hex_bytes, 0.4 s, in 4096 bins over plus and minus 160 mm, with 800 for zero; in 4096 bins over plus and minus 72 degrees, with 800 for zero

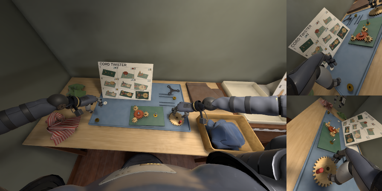R 251 621 300, 0 100 0, -92 0 40, 42, tips 15 18 125, 24 75 126, 6 75 126, -10 40 66, -22 39 59. L -305 546 312, 0 100 0, -55 0 -84, 42, tips 15 -18 124, 24 -75 126, 6 -75 125, -10 -40 66, -21 -39 60. Camera 691, 0 79 61, 100 0 0

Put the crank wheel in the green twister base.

8067FE9B380080080090D800800800800800800800800800800800800800800800800800800800800800914800800800800800800800800800800800800800800800
